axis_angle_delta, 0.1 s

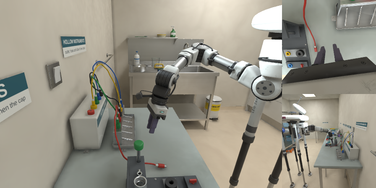R 717 -20 955, 23 4 -97, 15 -99 0, 26. Base. Camera 805 550 1325, -7 -94 -35, -100 7 1

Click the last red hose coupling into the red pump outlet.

position: -1.3 4.9 -2.3; rotation: -0.09 0.92 -0.39 8.7
base: 0.0 0.0 0.0
